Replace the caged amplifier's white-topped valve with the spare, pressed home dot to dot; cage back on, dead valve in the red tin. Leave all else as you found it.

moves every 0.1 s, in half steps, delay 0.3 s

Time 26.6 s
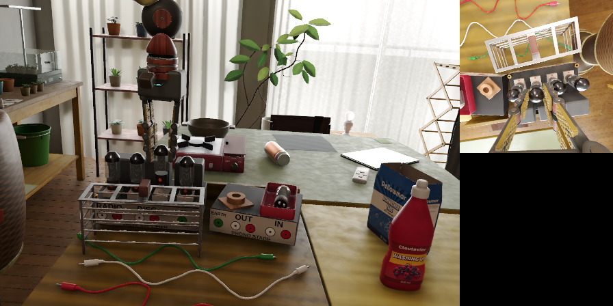C518 R471568451500600500401500516031e407416442

R498500500
R500502500
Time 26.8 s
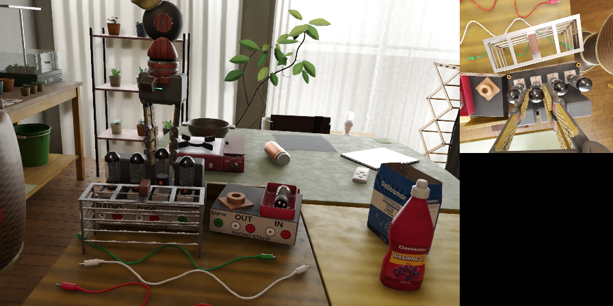C518 R472570451500600500401500516031e408417442

R498506500
R498510498
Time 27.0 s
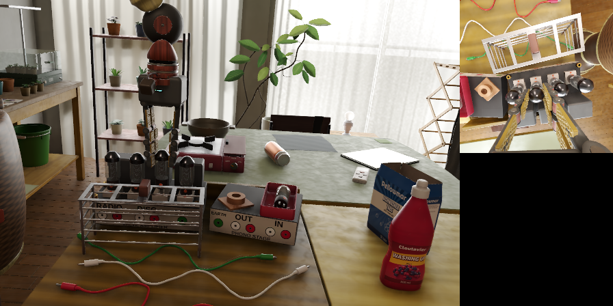C518 R471571451500600500401500516031e409418442

R498516498
R498524498
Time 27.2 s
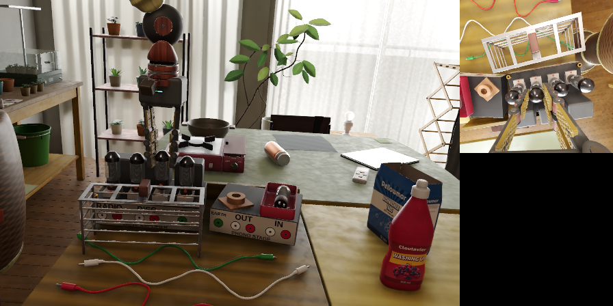C518 R472571451500600500401500516031e409418442

R498530498
R496536498
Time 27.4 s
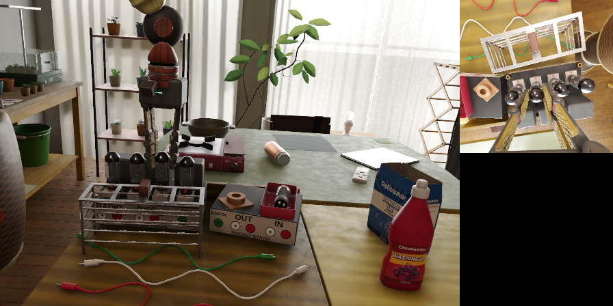C518 R472572451500600500401500516031e410419442

R496534498
hold
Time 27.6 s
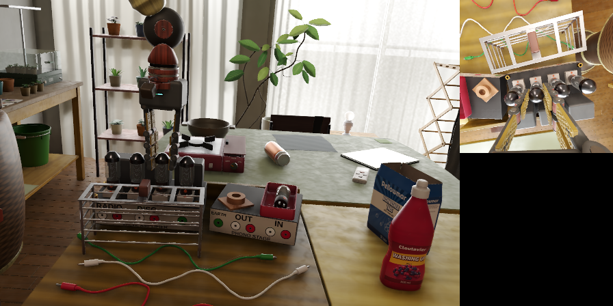C518 R472573451499600500401499516031e411419442

R496522498
R496516498
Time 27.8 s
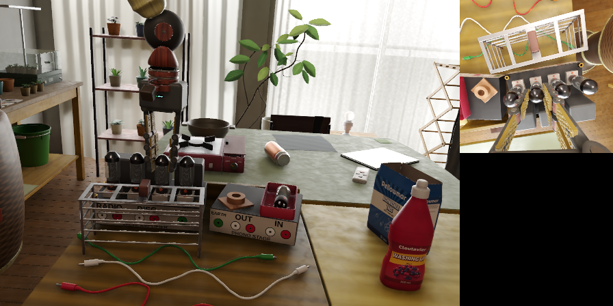C518 R472574451499600500401499516031e412420443

R496508498
R496502498
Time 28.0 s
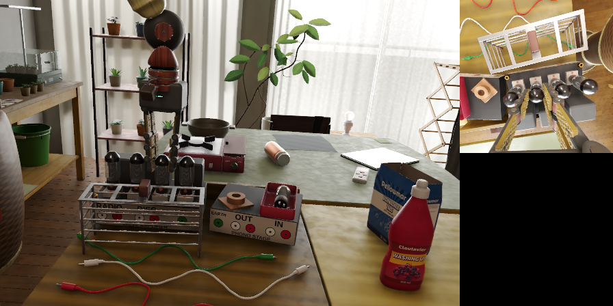C518 R472574451499600500401499516031e412420443

hold
hold
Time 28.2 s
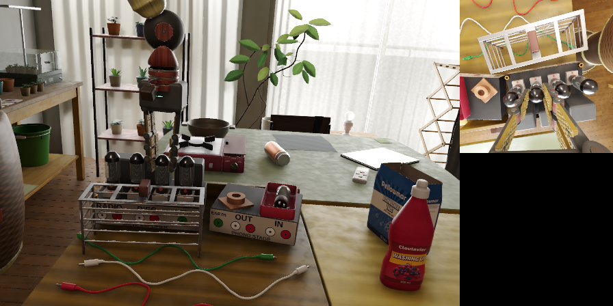C518 R472574451499600500401499516031e412420443

R498496498
R498492498
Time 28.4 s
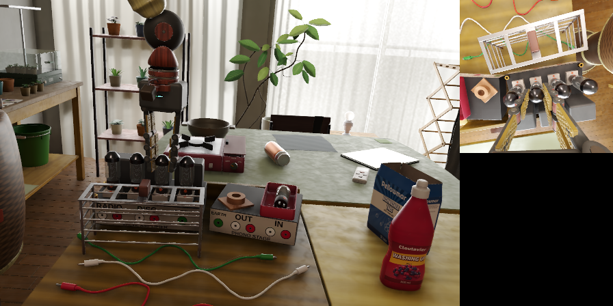C518 R472574451499600500401499516031e412420443

hold
hold
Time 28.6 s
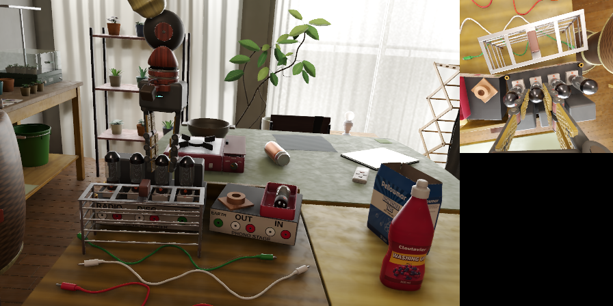C518 R472574451499600500401499516031e411420443

R498498498
R498504498500500498510
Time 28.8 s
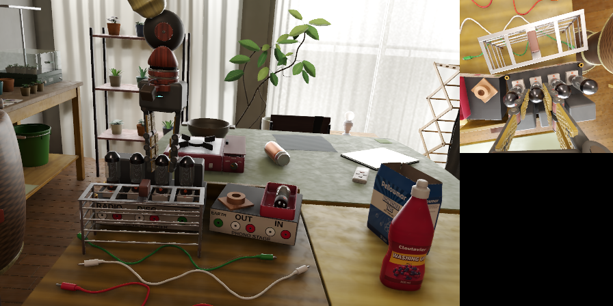C518 R472574451499600500401499516031e411420443

R498504498500500500507
hold
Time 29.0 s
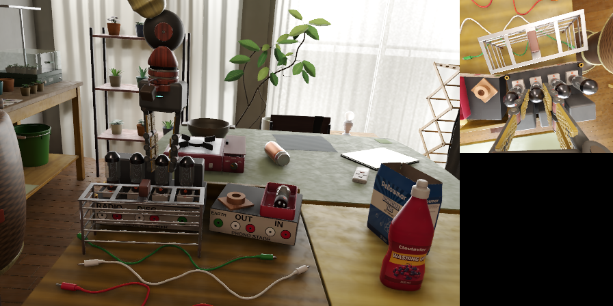C518 R472574451500600500401500516031e411419443

hold
hold
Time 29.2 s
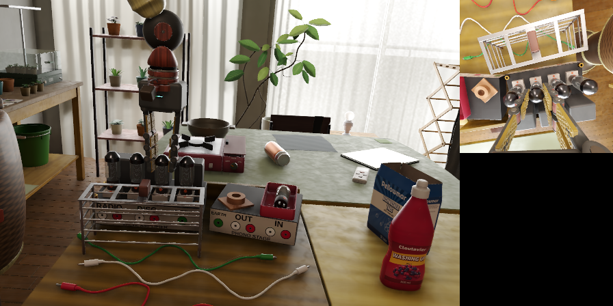C518 R472574451500600500401500516031e411420442

R496500500
R494494500
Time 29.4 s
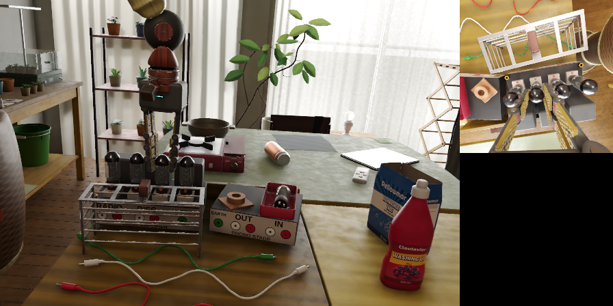C518 R472574451499600500401499516033e411420443

R496482500
R498468498
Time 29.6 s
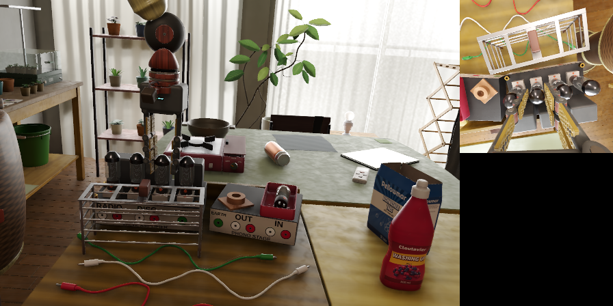C518 R472575451499600500401499516038e412420443

R498448498
R496434494
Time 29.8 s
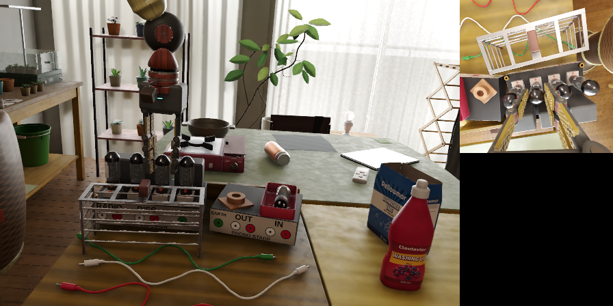C518 R471574451499600500401499516038e412420443

R492436473500494498500
R488454447500488500494
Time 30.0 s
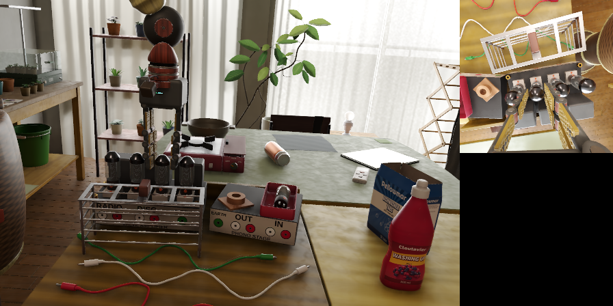C518 R472571451499600500401499516038e410419442

R484476419500484500500
R485492405500482500500
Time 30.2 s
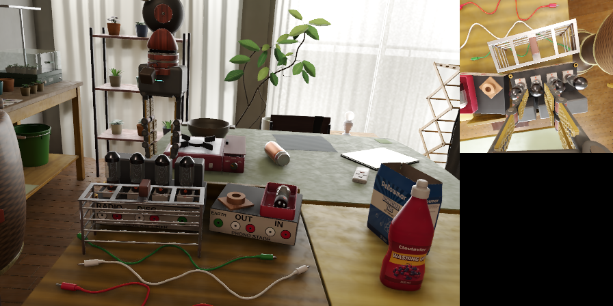C518 R472564450500600500401500516038e406415442

R483508403500480500500
R484520415498482500500
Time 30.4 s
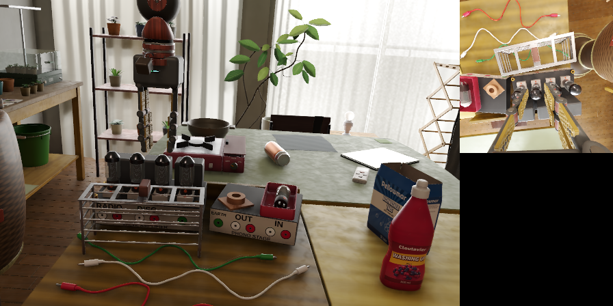C518 R470560444500600500401500511038e402412439

R486530443498488500500
R492528473
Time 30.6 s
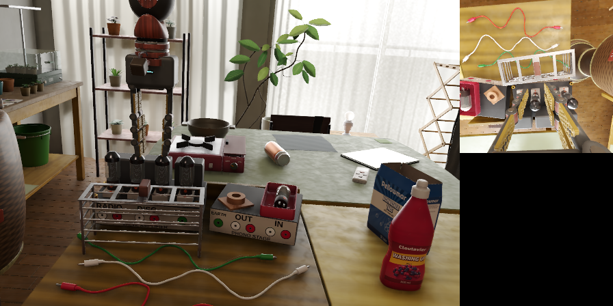C518 R469560434500600501400500504038e400411435

R496518494
hold
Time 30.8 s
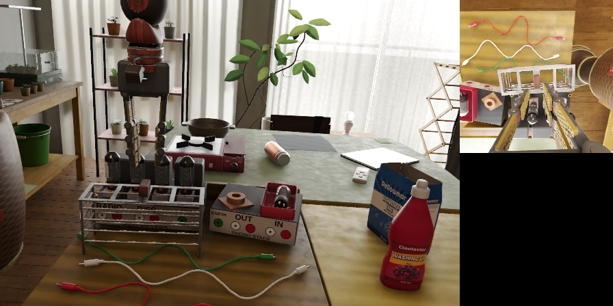C518 R467563425500600501400500498032e401412431

R496498498498500500500
hold
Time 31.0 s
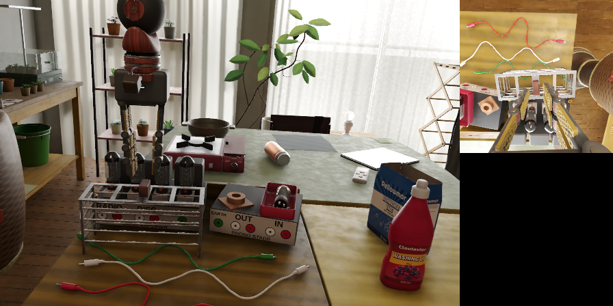C518 R467566424500600501400500497032e402414429

hold
R498506498
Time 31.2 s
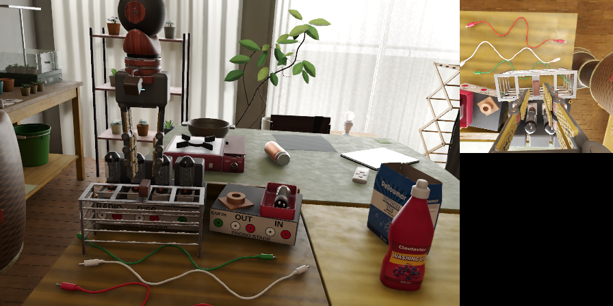C518 R467566424500600500400500497032e403414429

R500518498
R498528498
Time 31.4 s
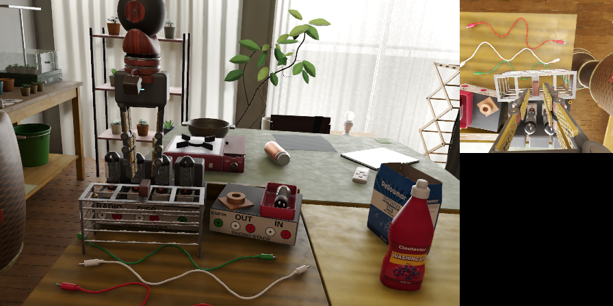C518 R467566424500600500400500497032e403414430

R498532498
R496528500
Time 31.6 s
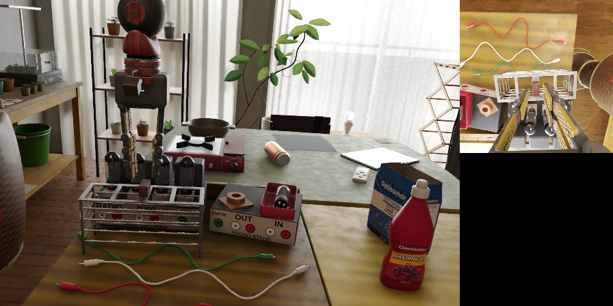C518 R467567423500600500400500497032e403414429

R498518500
R498506500
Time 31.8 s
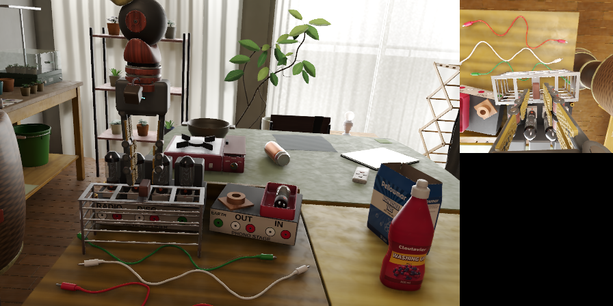C518 R467571423500600500400500497032e406416429

hold
hold
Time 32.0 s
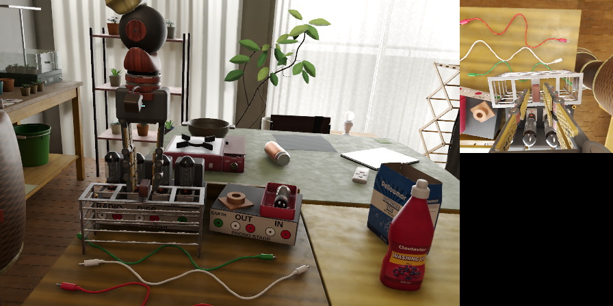C518 R467574423500600500400500497032e408418429

R498496498500500500468
hold
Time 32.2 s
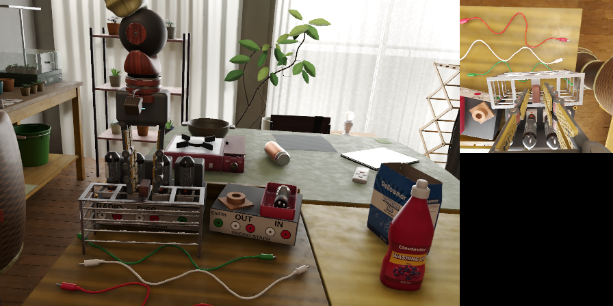C518 R467575424500600500400500497032e409418429

hold
hold
hold
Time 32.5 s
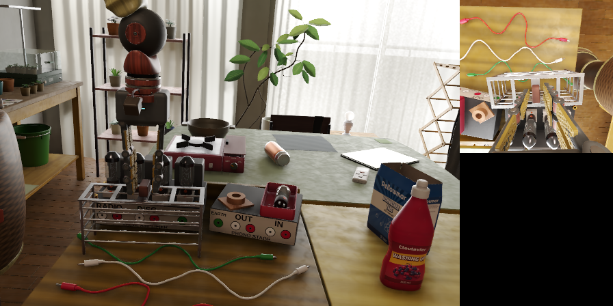C518 R467575423500600500400500497032e409418429

hold
hold
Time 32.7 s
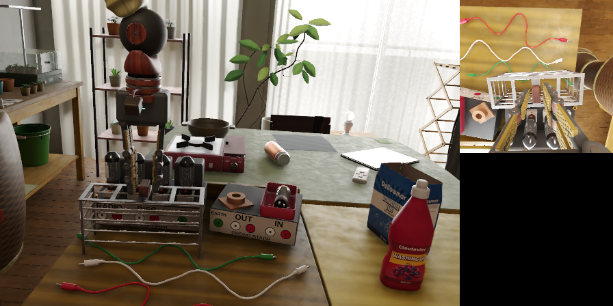C518 R467575423500600500400500497027e409418429

hold
hold
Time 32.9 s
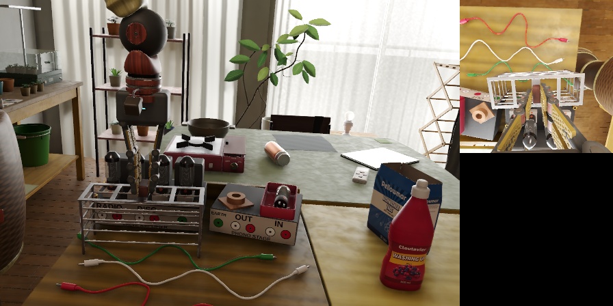C518 R467575423500600500400500497017e409418429

hold
R496494500
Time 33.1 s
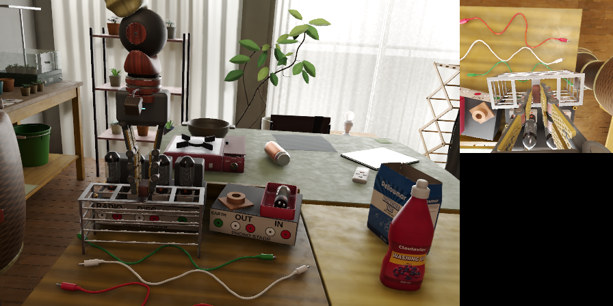C518 R467575423500600500400500497017e409418429

R496484500
R498466500
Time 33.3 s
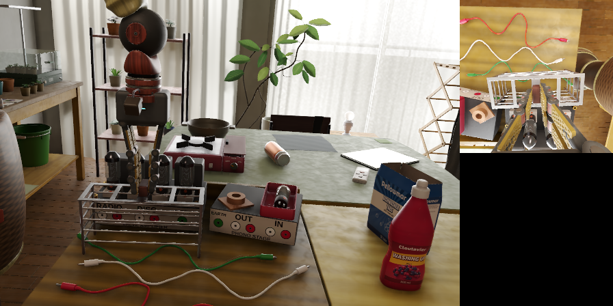C518 R467575423500600500400500497016e409418429

R500438500
R498410500
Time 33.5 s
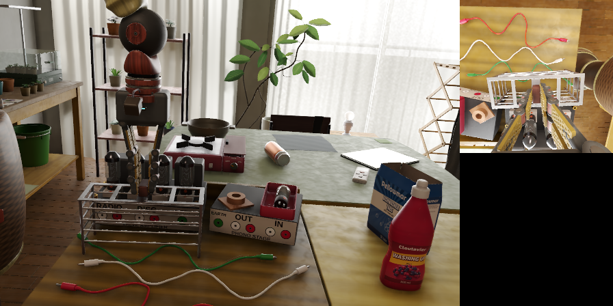C518 R467575423500600500400500497016e409418429

R498390500
R496382506
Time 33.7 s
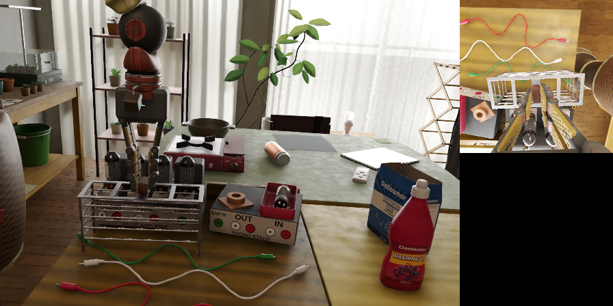C518 R467572423500600500400500497016e407417429

R496386522
R495392540500502500500
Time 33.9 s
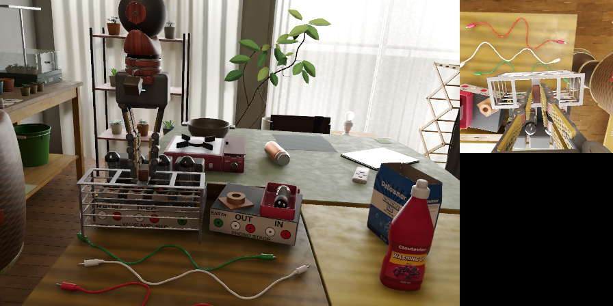C518 R467564424500600500400500497016e401413430

R493414568500504500500
R489438591502506500500
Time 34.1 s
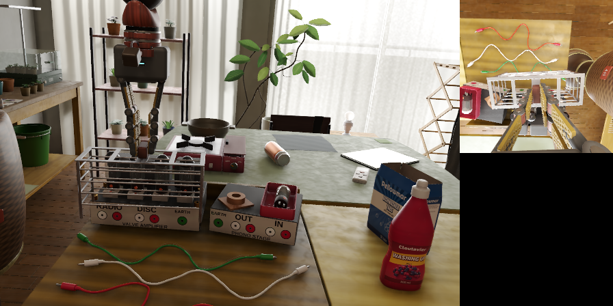C518 R467552424500600500400500497016e394408431

R487474601502508500500
R487502593502508500500
